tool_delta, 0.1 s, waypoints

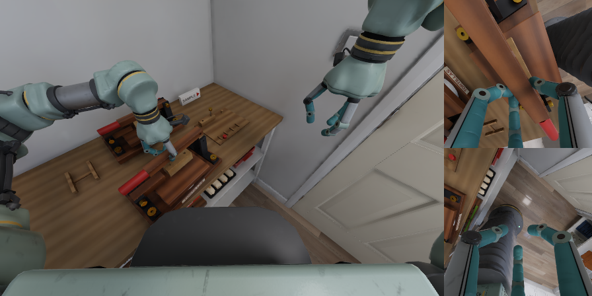R 255 246 286, 0 100 -1, 78 0 -63, 40, tips 0 -28 147, 24 14 147, -24 14 146. L -190 397 306, 1 100 -3, 79 -2 -61, 21, tips 0 29 146, 5 -12 141, -5 -12 141. Base. Camera 555, 0 77 64, 100 0 0

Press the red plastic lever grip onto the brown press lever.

R501500500501500500499t500500500i500500500m500500500 L501499500516500500499t500459476i475524472m523523475 B500500500
